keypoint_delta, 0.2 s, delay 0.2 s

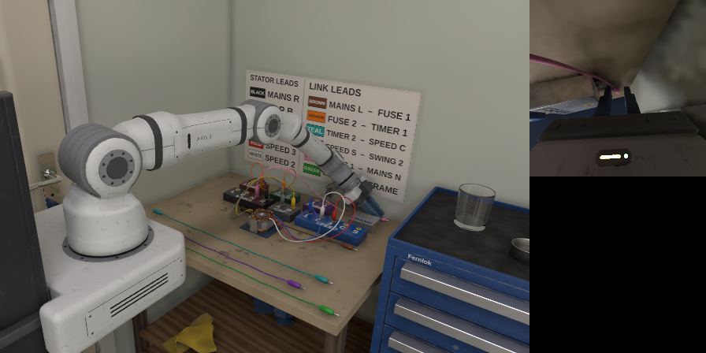R 374 584 1195, 70 68 -24, 47 -17 87, 22. Base. Camera 602, 1 36 93, 100 -3 0

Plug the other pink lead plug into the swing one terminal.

R499503499510497518489505481 B500500500
